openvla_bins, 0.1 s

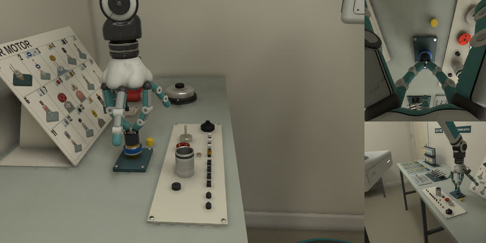R -112 4 694, 3 92 38, 53 31 -79, 151, tips 0 -123 125, 110 -36 130, 6 9 147, -69 95 129, -10 -3 146. Camera 1212, -3 -92 -39

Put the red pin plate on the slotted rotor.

128 128 128 128 128 128 244 128 128 128 128 128 128 128 128 128 128 128 128 128 127 128
